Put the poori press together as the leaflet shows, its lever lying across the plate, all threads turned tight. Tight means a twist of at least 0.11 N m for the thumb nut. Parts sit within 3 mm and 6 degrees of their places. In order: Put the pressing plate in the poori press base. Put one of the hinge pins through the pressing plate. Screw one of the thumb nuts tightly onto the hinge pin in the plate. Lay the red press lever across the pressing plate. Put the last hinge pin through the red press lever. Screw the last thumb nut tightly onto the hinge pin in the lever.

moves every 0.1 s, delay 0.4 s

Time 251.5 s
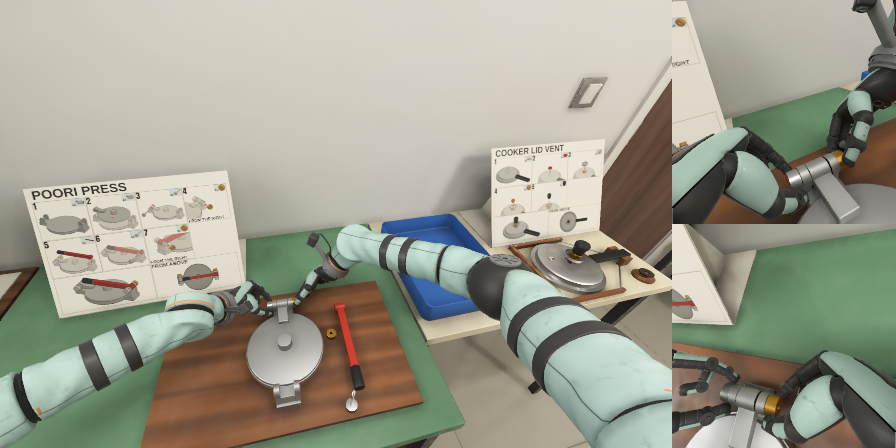C539 R481640353438550440487569572011t512522604i513555605m505536559e563579316 L464640349558581508519495402012t515479604i513444605m506463560e397590265 E487533

R500498495528500507500t501505499i500498500e515553466 L500499502471501494500t499495499i500504499m499500502
R501498498519501504500t501510498i501492498m500500501e506534476 L501498500482500496500t500490498i501508498m500500499
R500499500498501500500t502514496i502487496m500500497 L501497497503500501500t501486496i502511496m500500497
R499500501480501497500m500500497 L500497496520500505500i502512496
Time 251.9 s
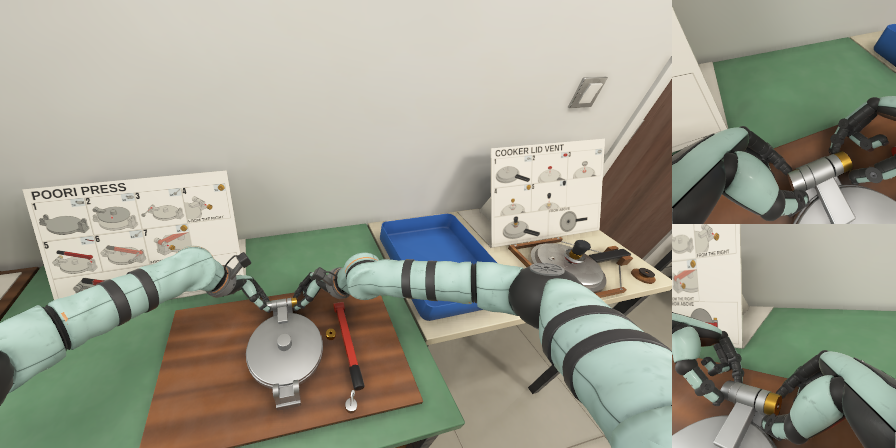C539 R480640352432567471480521596012t512522604i513556605m505536559e577580312 L463640350566567467517444419013t514479604i513444605m506463560e405577279 E487533

R499500502472501494500t502512496i502488496m500500497 L499497495529500506500i502512496m500500497
R501500504469501492500m500500497e477465523 L500498494532500506500t501488497
R501501504467501492500e473489512 L501499494533500506500t499488497m500500497e472506479
R500501503464500493500t502514496i500490497m500500497 L503500493535501506500e479527472
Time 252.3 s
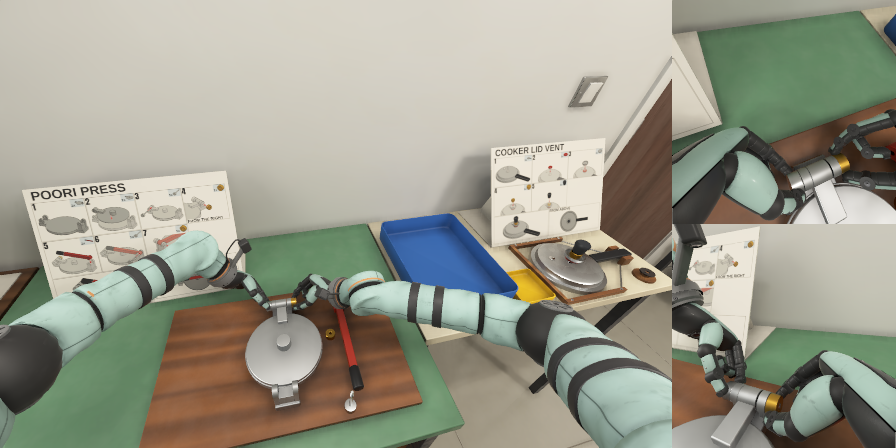C539 R480640352429568479480509598007t512526604i513555605m505536559e580592305 L463640350568561459515434426009t513476604i513447605m505463560e414577284 E487533

R500499502465499493500t501508498i500495499m500500499 L504500493534501506500t498494499i501507498m500500499e489548463
R500499502470499494500t500501500i500501500m500500501 L502500495530500505500t499500500i500502500m500500501
R500499500479500496500t501499500i501502500 L501501496522499503500t500503500i500501500
R500498498490500498500t501499500 L501502498511499502500i500500499
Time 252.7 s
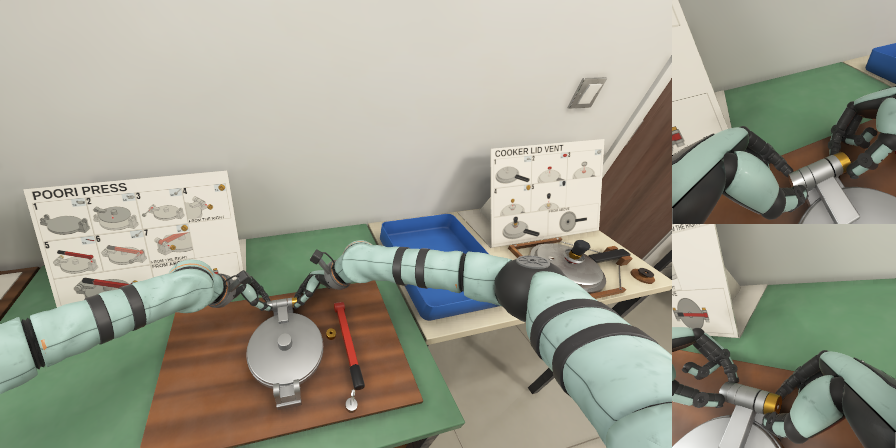C539 R481640354435558450485555582008t512524604i514552604m505536556e572579315 L463639350560579494519478404008t516475604i513447605m505463557e399577275 E487533

Rm500500501 Li500501499m500500501
hold
L500499499
R501499498505500501500 L500499499499500499500
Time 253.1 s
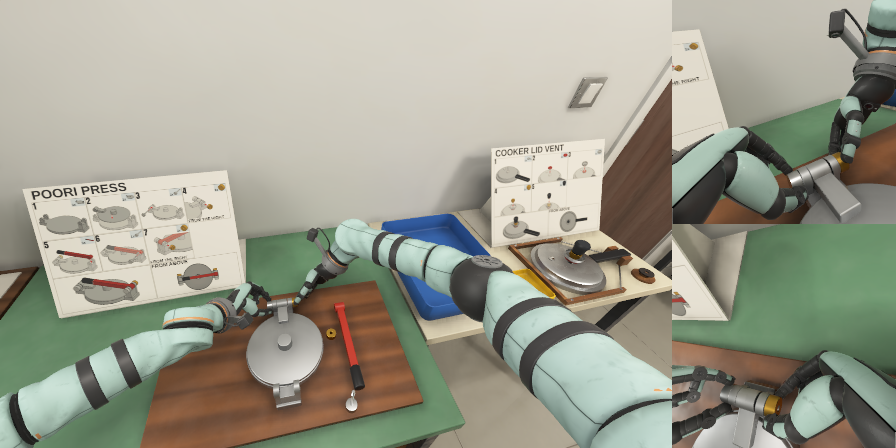C539 R481640354439539431489582557010t511523604i514554604m505536556e556580315 L464639349556580523519515403009t516476604i513446605m505463557e397595261 E487533

R501498498515500503500 L500499499495500499500
R502497497525500504500 L501499500492500499500
R503496496532500506500 L501498501490500498500i501502500
R502496496536500507500i500499500e533490499 L500498501488500498500
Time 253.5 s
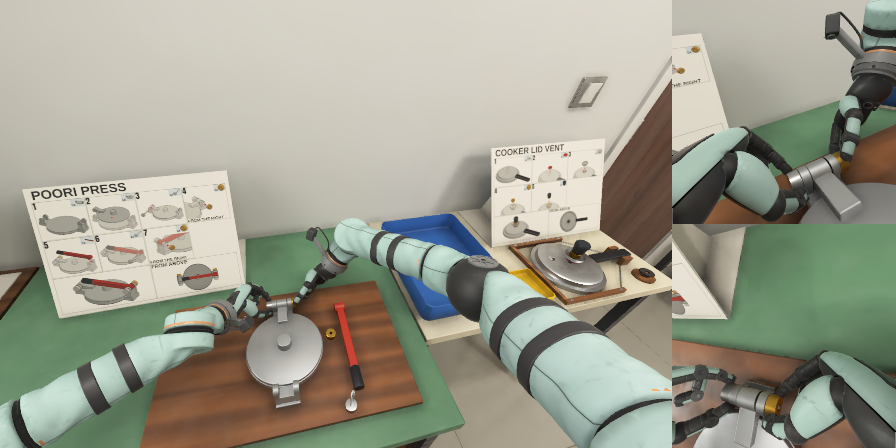C539 R480640353439539431489583555010t512523604i514555604m505536557e554580315 L464639349555580525519518403011t516477603i513445605m505463558e397596259 E487533

R501497495534500507500t501501500i499500501m500500505 L500498500489500498500
R500497494529499507500i498502501 L500498500490500498500
R500497495520500506500t501513497i500492498m500501503 L500498500493500499500t498491498i501510497m500500504
R500498498509501503500t503525491i503479492m500501498 L500498499497500500500t499479493i502522491m500500501
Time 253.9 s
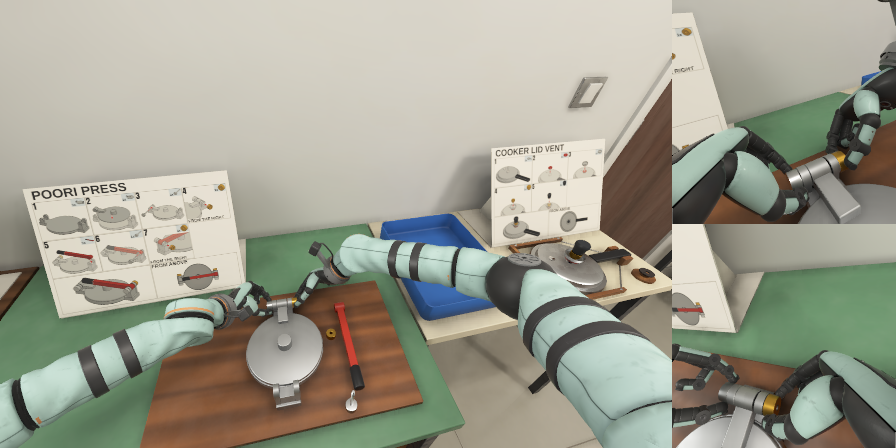C539 R481640353436559451485553584011t512522604i514554604m505536557e569578315 L464640350557581515519505402011t516478603i514445605m505463558e396591264 E487533

Rt504532485i505470485m500500497 Lt501470487i504530485m500500498
R500499500498500500500t504530486 Lm500500497
R500499500493500499500t504531485i505471485m500500497 Lm500500497
R500499500488500497500 Lt502474489i504526487m500500497
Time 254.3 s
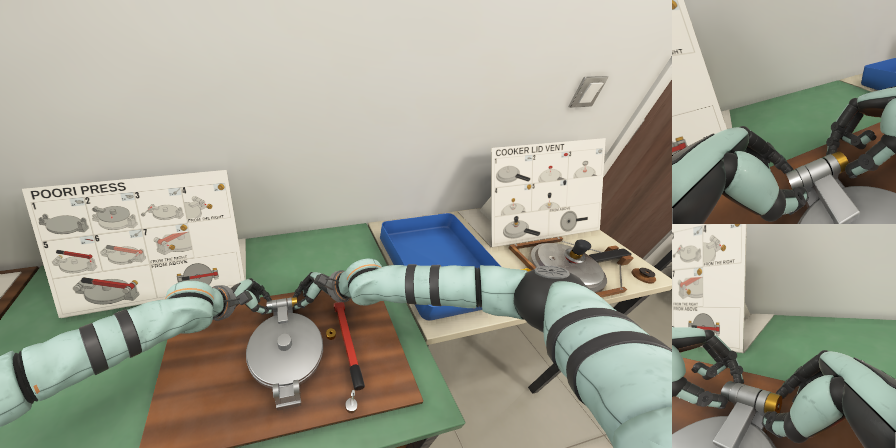C539 R481639352431567474481518597008t513526604i513555605m505536561e579581311 L464639350559580505519492402009t515476603i514447605m505463560e396584268 E487533

R500499502482500495500i504472486m500500497 Lt502477491i504524489
R501500503477500494500t506532484e480487509 Lt501480493i503521492m500500498
R500500502474500495500m500500498 Lt500483494i502518493m500499498
R501500501474500495500 Lt500487496i502514495
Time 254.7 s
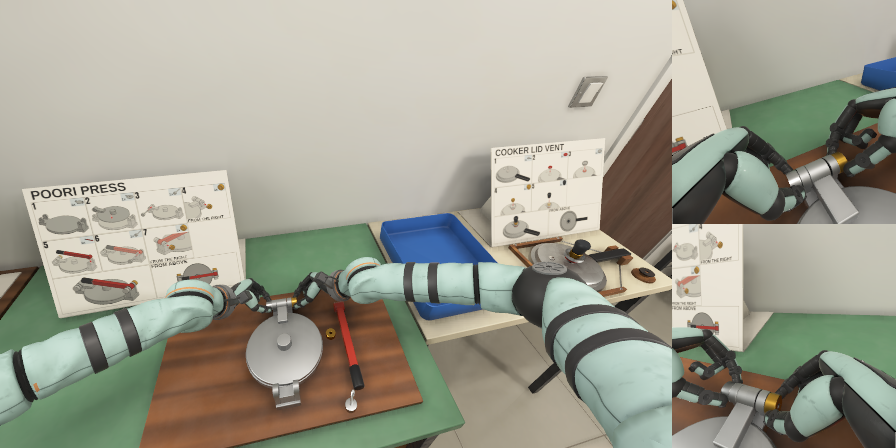C539 R480640353431566470481524595006t512526604i514553604m506537558e578580312 L464639350559581505520492402007t515475603i514448605m505463556e396584269 E487533

R500502499476499495500 L500499499499500500500t500491497i502512496
R500502498481499496500t506533483i504475487m500501498 L499499499t500492498i502510497
R501501497490500498500 Lt500491498
Lt500487497i502513496
